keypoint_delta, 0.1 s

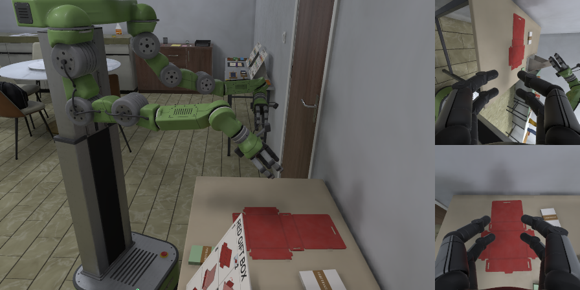R 191 507 925, 71 71 0, 1 0 -100, 52, tips 18 -36 147, 18 31 147, -18 31 147, -18 -31 147. L 215 551 1415, -2 56 -83, -1 -83 -56, 32, tips 18 24 147, 18 -24 146, -18 -24 146, -18 24 146. Base. Camera 773, 0 42 91, 100 -1 0

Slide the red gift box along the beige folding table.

R500500500500500488500500512t500504499i500494499m500494499r500506499 L500500500500496497500504502t500500499i500499500m500499500r500500500 B500500500
